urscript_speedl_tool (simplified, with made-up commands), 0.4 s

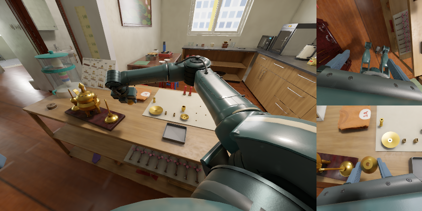R -158 330 497, 4 82 57, 100 0 -6, 46. L -299 163 44, 0 100 0, 80 0 60, 110. Base. Head -37 36. Camera 519, 0 59 81, 100 0 0

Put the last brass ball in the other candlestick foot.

right: speedl(in_tool([-0.004, -0.256, -0.069, 0.16, 0.00, -0.23]), a=5)
right: rq_move(163)
left: speedl(in_tool([0.000, 0.000, 0.000, 0.00, 0.00, 0.00]), a=5)
left: rq_move(0)
set_base([0.000, 0.000, 0.000])
set_head([0.00, 0.00])
